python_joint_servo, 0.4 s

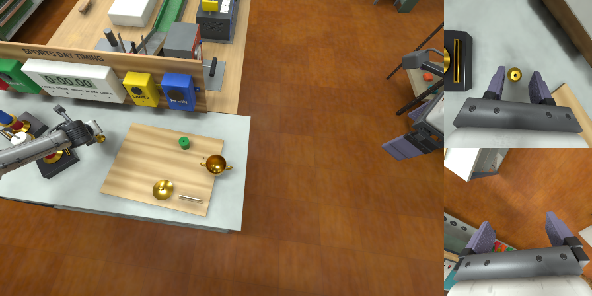R joints 95 67 -77 118 -81 100 3, 441 -330 1295, 6 6 -100, 75 -66 1, 94. L joints 64 64 -101 80 34 -44 -88, 554 564 941, 48 39 -78, 63 -78 0, 46. Torso joints 499. Base. Camera 220 6 1626, 42 4 -91, 10 -99 0
right.servo_j([1.652, 1.171, -1.336, 2.052, -1.408, 1.744, 0.055])
right.gripper.move(0.094)
left.servo_j([1.121, 1.110, -1.761, 1.398, 0.589, -0.774, -1.532])
left.gripper.move(0.046)
torso.move(0.499)
base.move(0.000, 0.000, 0.000)

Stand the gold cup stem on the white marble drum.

left.servo_j([1.102, 1.082, -1.762, 1.338, 0.592, -0.739, -1.535])
left.gripper.move(0.036)
